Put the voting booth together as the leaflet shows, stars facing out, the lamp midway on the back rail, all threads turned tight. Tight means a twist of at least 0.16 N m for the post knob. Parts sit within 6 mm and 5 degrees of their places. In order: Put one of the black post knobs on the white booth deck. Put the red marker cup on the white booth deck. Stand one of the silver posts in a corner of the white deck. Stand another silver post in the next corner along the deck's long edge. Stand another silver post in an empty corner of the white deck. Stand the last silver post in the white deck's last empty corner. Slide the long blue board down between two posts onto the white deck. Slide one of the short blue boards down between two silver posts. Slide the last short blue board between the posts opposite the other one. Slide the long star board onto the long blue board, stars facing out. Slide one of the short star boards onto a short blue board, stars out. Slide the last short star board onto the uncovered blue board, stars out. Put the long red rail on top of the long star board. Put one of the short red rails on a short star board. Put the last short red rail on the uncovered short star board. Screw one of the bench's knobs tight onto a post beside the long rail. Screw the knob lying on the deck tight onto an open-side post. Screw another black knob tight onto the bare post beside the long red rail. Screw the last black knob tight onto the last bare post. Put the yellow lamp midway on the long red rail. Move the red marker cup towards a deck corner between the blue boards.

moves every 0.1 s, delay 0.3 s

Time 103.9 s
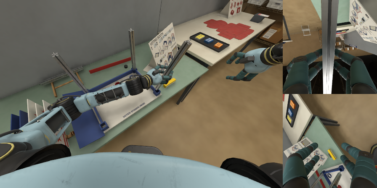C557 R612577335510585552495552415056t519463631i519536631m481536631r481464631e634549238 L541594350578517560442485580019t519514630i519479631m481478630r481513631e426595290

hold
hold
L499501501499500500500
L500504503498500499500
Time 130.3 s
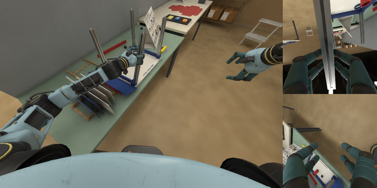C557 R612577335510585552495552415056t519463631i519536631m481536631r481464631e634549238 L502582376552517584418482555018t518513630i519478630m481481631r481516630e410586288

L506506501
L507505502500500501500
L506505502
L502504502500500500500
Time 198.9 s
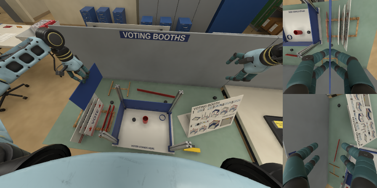C556 R612577335511585552495552415056t519463631i519536631m481536631r481464631e634549238 L426600344510599496402510515000t519507630i519494631m481494631r481507630e389557277

Re500499501 L578461493502499500500e539484537
L578463491e541476533
L579465488502498500500e544471530
L579466486502498500500e549466527
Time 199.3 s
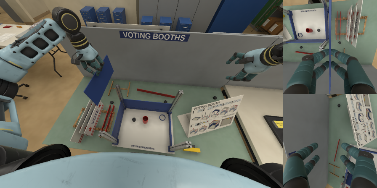C557 R612577335511585552495552415056t519463631i519536631m481536631r481464631e634549238 L451587344510599497402510514000t519507630i519494631m481494631r481507630e399554289

L579468484502498501500e554468524
L579469482503498501500e558468520
L580472480503498502500e562465514
L580474478503498502500e565467509
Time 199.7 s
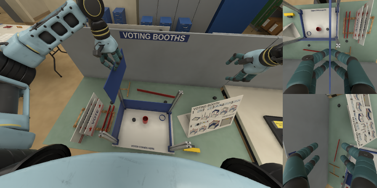C557 R612578335510585552495552415056t519463631i519536631m481536631r481464631e634549237 L476576342509600499401509513000t519507630i519494631m481494631r481507630e413546300

L580477476503498502500t500474483r500463470e570470504
L579479473504498502500e572476499
L576485473504498502500e570482493
L571491473504497502500e569488489
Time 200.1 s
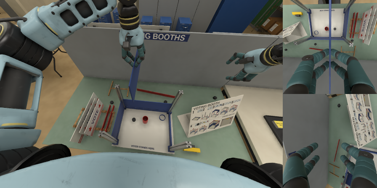C557 R612577335510585552495552415056t519463631i519536631m481536631r481464631e634549237 L502566336506600501401505511000t519507630i519494631m481494631r481507630e432535305

L558500476504498501500e556492488
L543509481503498501500
L526513487503499500500
hold
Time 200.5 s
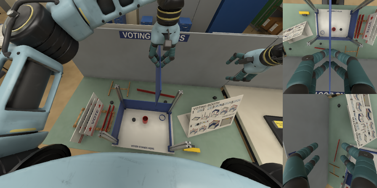C557 R611577335510585552495552415056t519463631i519536631m481536631r481464631e633549238 L527561329502600505400501508000t519507630i519494631m481494631r481507630e455528304

hold
hold
L499500499500500499500
hold
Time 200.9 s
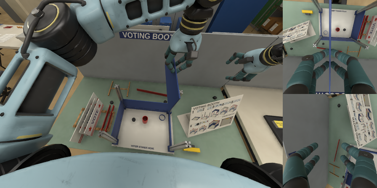C556 R611577335510585552495552415056t519463631i519536631m481536631r481464631e633549238 L538564324500600508400500507000t519507630i519494631m481494631r481507630e465527302

B499499500
B494493498
B484482494
B473471490
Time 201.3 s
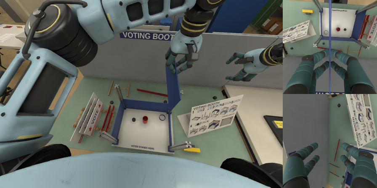C557 R611577335510585552495552415056t519463631i519536631m481536631r481464631e633549238 L539564324501600508400500507000t519507630i519494631m481494631r481507630e466527302

B465464488
B463461487
B467464488
L497500502 B475473491
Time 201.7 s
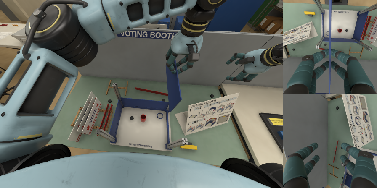C557 R612577334511585551495552415056t519463631i519536631m481536631r481464631e636549234 L540565323502600507400501507000t519507630i519494631m481494631r481507630e468527299

B486485495
hold
hold
hold
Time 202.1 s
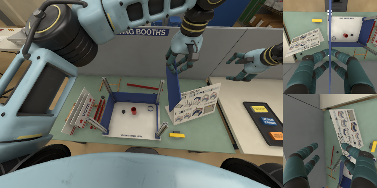C556 R611577336510585552494553415056t519463631i519536631m481536631r481464631e630549241 L538564325500600509400500507000t519507630i519494631m481494631r481507630e462528305

hold
hold
hold
hold
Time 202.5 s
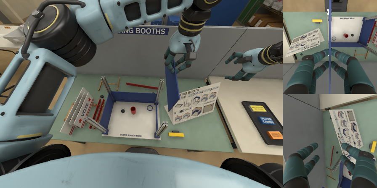C557 R611577335511585551495552415056t519463631i519536631m481536631r481464631e635549237 L539565324502600507400501506000t519507630i519494631m481494631r481507630e466528301

hold
hold
hold
hold
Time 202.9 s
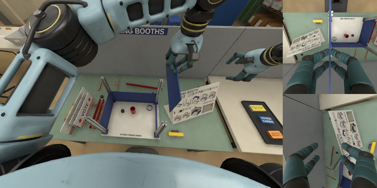C556 R611577335510585552495553415056t519463631i519536631m481536631r481464631e632549239 L539564324501600508400500507000t519507630i519494631m481494631r481507630e465528303

Lt500475484i500539468
hold
R498500499 L498500499
R497505500e500505502 L497505500e501506500
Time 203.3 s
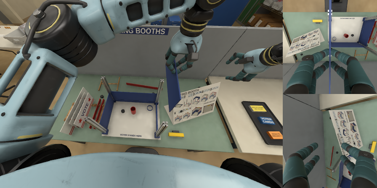C557 R611577335510585552495552415056t519463631i519536631m481536631r481464631e634549237 L539564324501600508400501507000t519507630i519494631m481494631r481507630e466527302

R498513500e500514501 L497514500e502515500
R499523499e500522500 L498523499e502523500
R500529498e500527499 L499530498e501529501
R499532498e500528500 L499531498e501530501
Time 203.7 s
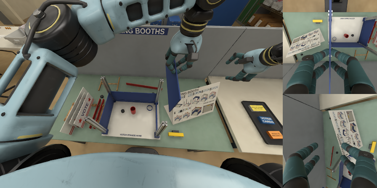C556 R611578335510585552495552415056t519463631i519536631m481536631r481464631e633549238 L539565324501600508400501507000t519507630i519494631m481494631r481507630e465528302

R499529498e500528500 L499529498e501529500
R498524499e500527502 L498524499e502526499
R498515499e500521502 L498515499e503520498
hold
